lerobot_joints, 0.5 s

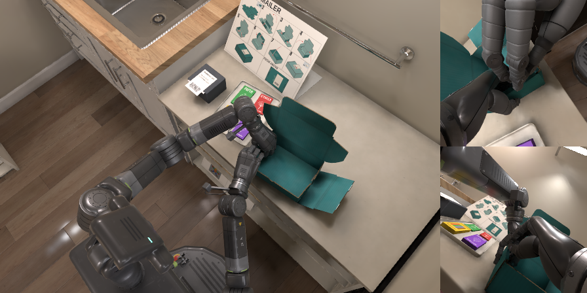R joints 27 -4 -46 99 -29 -36 38, 536 144 884, 70 37 -61, 54 29 79, 0, tips 14 42 124, 22 51 126, 4 51 125, -12 51 122, -28 53 109. L joints 63 19 -36 62 66 -90 -56, 591 148 804, -3 13 -99, -17 98 13, 4, tips 16 -38 123, 22 -57 124, 4 -57 124, -12 -57 120, -27 -58 108. Torso joints 228. Base. Camera 177 -246 1979, 24 39 -89, 75 -66 -9
{"right_j1.pos": 27.2, "right_j2.pos": -3.9, "right_j3.pos": -46.2, "right_j4.pos": 99.5, "right_j5.pos": -29.4, "right_j6.pos": -35.5, "right_j7.pos": 37.9, "right_grip.pos": 0, "right_thumb_x.pos": 14.4, "right_thumb_y.pos": 42.1, "right_thumb_z.pos": 123.5, "right_index_x.pos": 21.9, "right_index_y.pos": 51.4, "right_index_z.pos": 125.8, "right_middle_x.pos": 4.0, "right_middle_y.pos": 51.2, "right_middle_z.pos": 124.8, "right_ring_x.pos": -12.5, "right_ring_y.pos": 50.9, "right_ring_z.pos": 121.7, "right_little_x.pos": -27.7, "right_little_y.pos": 52.9, "right_little_z.pos": 109.1, "left_j1.pos": 62.8, "left_j2.pos": 18.8, "left_j3.pos": -35.7, "left_j4.pos": 62.1, "left_j5.pos": 66.2, "left_j6.pos": -89.9, "left_j7.pos": -56.1, "left_grip.pos": 4, "left_thumb_x.pos": 16.1, "left_thumb_y.pos": -38.3, "left_thumb_z.pos": 123.2, "left_index_x.pos": 22.2, "left_index_y.pos": -56.7, "left_index_z.pos": 123.8, "left_middle_x.pos": 3.6, "left_middle_y.pos": -57.3, "left_middle_z.pos": 123.9, "left_ring_x.pos": -12.0, "left_ring_y.pos": -57.4, "left_ring_z.pos": 120.2, "left_little_x.pos": -26.7, "left_little_y.pos": -58.0, "left_little_z.pos": 108.3, "t1.pos": 227.5, "forward.pos": 0.0, "left.pos": 0.0, "turn_left.pos": 0.0}

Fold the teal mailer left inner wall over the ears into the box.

{"right_j1.pos": 26.7, "right_j2.pos": -1.4, "right_j3.pos": -49.0, "right_j4.pos": 94.3, "right_j5.pos": -38.2, "right_j6.pos": -31.1, "right_j7.pos": 49.7, "right_grip.pos": 0, "right_thumb_x.pos": 16.6, "right_thumb_y.pos": 57.9, "right_thumb_z.pos": 117.5, "right_index_x.pos": 20.1, "right_index_y.pos": 41.5, "right_index_z.pos": 122.2, "right_middle_x.pos": 4.0, "right_middle_y.pos": 47.6, "right_middle_z.pos": 123.0, "right_ring_x.pos": -12.5, "right_ring_y.pos": 51.4, "right_ring_z.pos": 121.7, "right_little_x.pos": -27.7, "right_little_y.pos": 52.4, "right_little_z.pos": 109.1, "left_j1.pos": 62.8, "left_j2.pos": 18.6, "left_j3.pos": -35.8, "left_j4.pos": 61.4, "left_j5.pos": 66.0, "left_j6.pos": -89.7, "left_j7.pos": -56.4, "left_grip.pos": 0, "left_thumb_x.pos": 20.0, "left_thumb_y.pos": -70.9, "left_thumb_z.pos": 105.9, "left_index_x.pos": 20.2, "left_index_y.pos": -40.8, "left_index_z.pos": 116.7, "left_middle_x.pos": 4.4, "left_middle_y.pos": -49.3, "left_middle_z.pos": 120.0, "left_ring_x.pos": -12.0, "left_ring_y.pos": -55.4, "left_ring_z.pos": 120.2, "left_little_x.pos": -27.0, "left_little_y.pos": -58.7, "left_little_z.pos": 108.6, "t1.pos": 227.8, "forward.pos": 0.1, "left.pos": 0.0, "turn_left.pos": 0.0}
